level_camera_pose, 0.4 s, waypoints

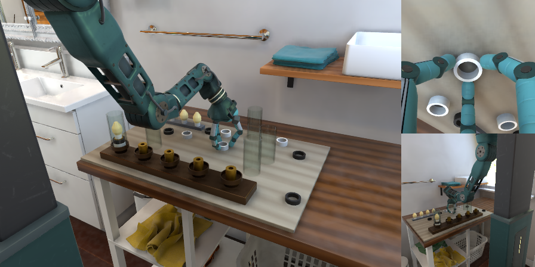R 56 495 929, 0 100 0, -99 0 13, 37, tips 0 -27 153, 23 13 152, -23 13 152. Base. Camera 528, -2 44 90, 100 4 0
R514624482500600500401500513037t500500500i500500500m500500500 B500500500

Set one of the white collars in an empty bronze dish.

R514623482500600500401500514019t500509497i489494496m510494496 B500500501
